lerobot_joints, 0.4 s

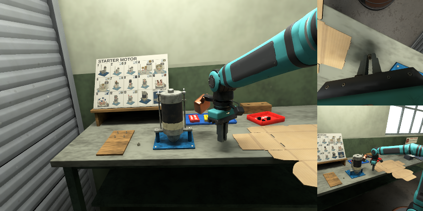R joints 11 -3 113 0 70 -22, 595 -107 44, 0 0 -100, -18 98 0, 11. Camera 61 352 385, 90 -35 -28, -38 -92 -8
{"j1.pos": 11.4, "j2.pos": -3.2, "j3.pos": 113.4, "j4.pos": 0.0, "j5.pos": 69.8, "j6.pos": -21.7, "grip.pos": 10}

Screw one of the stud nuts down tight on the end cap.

{"j1.pos": 10.9, "j2.pos": -2.6, "j3.pos": 104.8, "j4.pos": -0.1, "j5.pos": 77.9, "j6.pos": -30.3, "grip.pos": 0}
